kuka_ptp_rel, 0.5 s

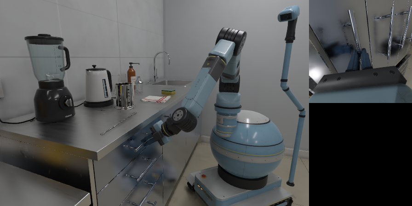R joints -48 55 -21 91 -60 44 40, 884 273 35, 58 -58 -57, -41 40 -82, 12. Camera 1121 1034 407, -34 -91 -23, -93 36 -2

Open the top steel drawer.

PTP_REL {A1 -6.36, A2 -1.31, A3 1.71, A4 2.39, A5 2.54, A6 4.78, A7 3.04}
GRIP(0.0)
